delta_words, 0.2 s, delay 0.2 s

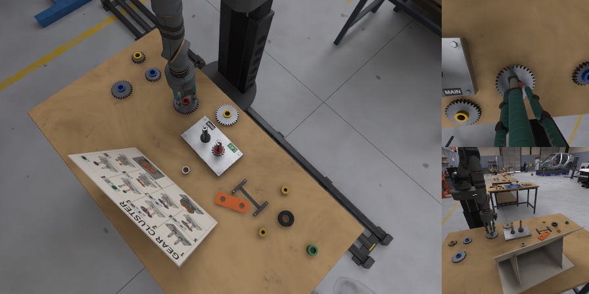R -110 921 517, 0 100 0, -99 0 11, 46. Base. Camera 953, 3 94 33, 100 -3 0

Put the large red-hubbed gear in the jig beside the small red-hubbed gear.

R down 5 tipaway 0 close 23
